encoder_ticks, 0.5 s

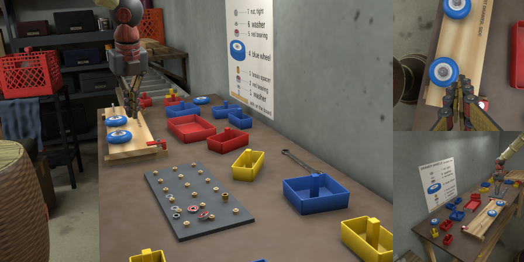R joints 6 -5 35 107 22 48 64, 469 36 133, -2 28 -96, 100 9 0, 0. Torso joints 210. Base. Camera 274 -959 387, 35 88 -31, 92 -39 -7
2112,1994,2450,3260,2302,2592,2772,0,210,0,0,2048

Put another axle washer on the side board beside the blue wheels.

2317,2076,2446,3171,2335,2712,2482,0,210,0,0,2048
